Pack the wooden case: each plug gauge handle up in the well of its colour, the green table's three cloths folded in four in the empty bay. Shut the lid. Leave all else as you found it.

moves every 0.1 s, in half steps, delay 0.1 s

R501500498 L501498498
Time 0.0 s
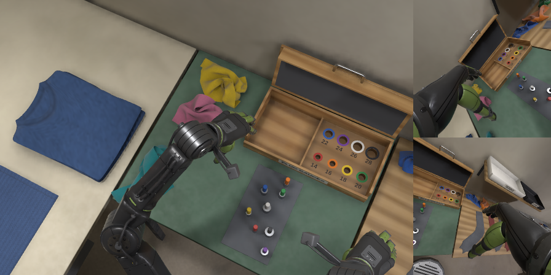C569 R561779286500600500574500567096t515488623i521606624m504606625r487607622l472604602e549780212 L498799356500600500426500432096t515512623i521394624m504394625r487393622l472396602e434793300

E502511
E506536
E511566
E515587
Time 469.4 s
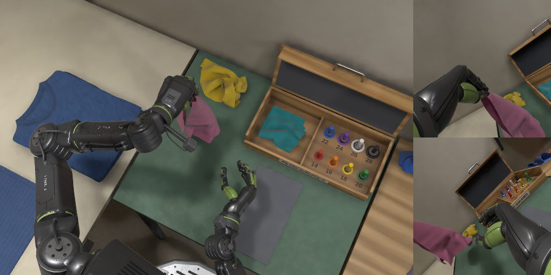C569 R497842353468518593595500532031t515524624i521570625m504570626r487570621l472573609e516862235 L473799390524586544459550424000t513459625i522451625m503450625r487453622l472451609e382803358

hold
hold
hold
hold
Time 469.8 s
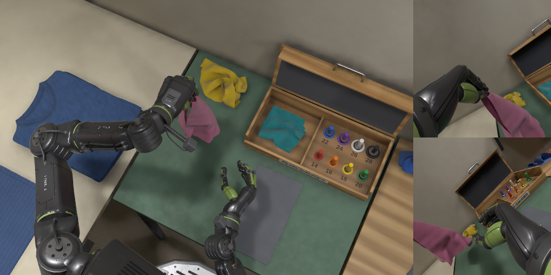C569 R497842353468518593595500532031t515524624i521570625m504570626r487570621l472573609e516862235 L473799390524586544459550424000t513459625i522451625m503450625r487453622l472451609e382803358

hold
hold
hold
hold
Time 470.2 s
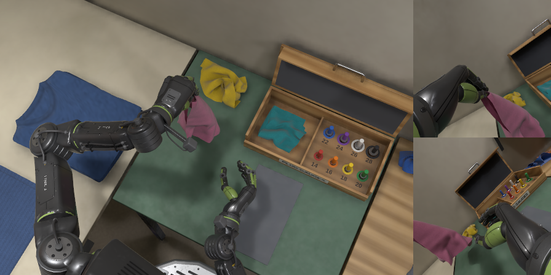C569 R497842353468518593595500532031t515524624i521570625m504570626r487570621l472573609e516862235 L473799390524586544459550424000t513459625i522451625m503450625r487453622l472451609e382803358

hold
hold
hold
hold
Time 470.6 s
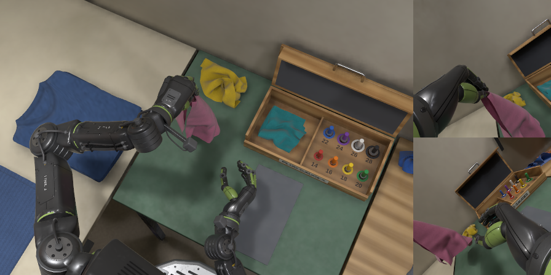C569 R497842353468518593595500532031t515524624i521570625m504570626r487570621l472573609e516862235 L473799390524586544459550424000t513459625i522451625m503450625r487453622l472451609e382803358

hold
hold
hold
R495496493500502500500t500503500i500496500m500496500r500497500l500497500 L505496494501498502500
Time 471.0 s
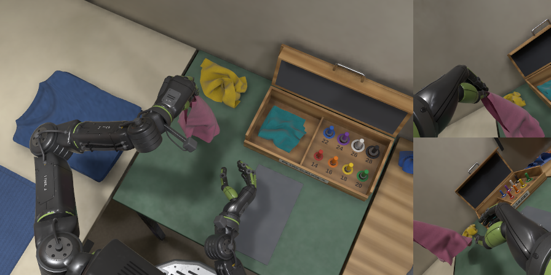C569 R497842353468518593595500532031t515524624i521570625m504570626r487570621l472573609e516862235 L473799390524586544459550424000t513459625i522451625m503450625r487453622l472451609e382803358

R492496488497506499500t500505500i500495500m500495500r500495500l500495500 L510494490503494501500
R487494485497508499500l500495500 L515494487502492499500
R483492482497510499500t501507499i500496499m500498499 L519494485502490499500
R480494482497512499500t500501500i500499500m500499500 L519492485503490501500
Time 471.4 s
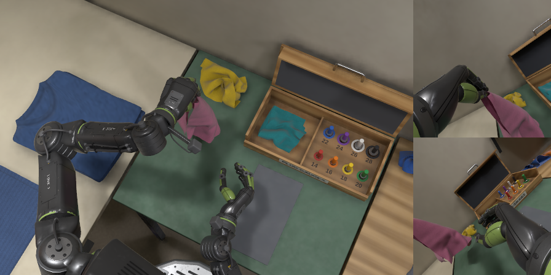C569 R496842352471519594596500530024t515527624i521566626m504566626r487567622l472569610e512863235 L475798389523586546461551423000t513459625i522451625m503450625r487453622l472451609e386803359

R479494483497512499500t500506498i500496499m500497499 L520492484503490501500
R479494487497512499500t500497500i500501500m500501500 L520492484502488499500
R478494493497512499500t500498501m500501500 L520492484502488499500
R476496500497512499500m500501500e461502517 L520492484503490501500e538488506
